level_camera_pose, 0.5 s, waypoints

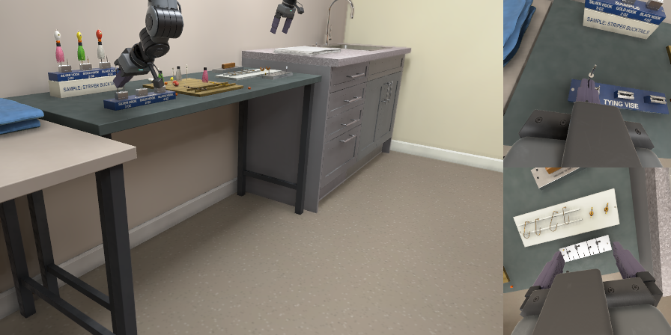R 140 57 2113, -27 94 21, 61 0 80, 94. L -399 198 1243, -65 61 45, 57 0 82, 1. Base. Camera 1099, 1 35 94, 100 -3 0
R535514778473594521561500580094 L400549561435561545557500582001 B500500500

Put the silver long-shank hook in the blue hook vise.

L400552561435561545557501582000
